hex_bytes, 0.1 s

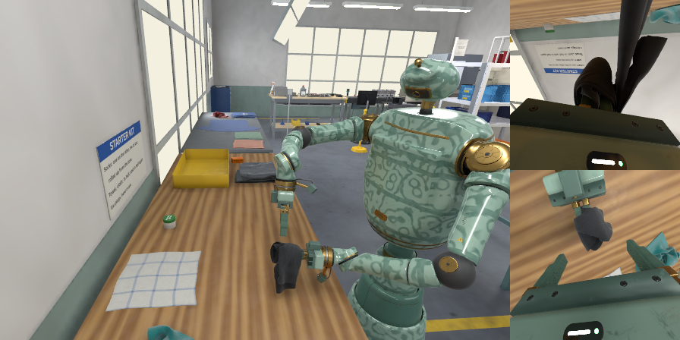R 104 491 773, -2 97 -23, -9 -23 -97, 110. L 114 588 763, -99 -3 11, -10 -29 -95, 5. Base. Camera 1518, 1 36 93, 100 -2 0

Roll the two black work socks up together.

80580C87C8687EA7F70057F77E7805800800800FF9800800800
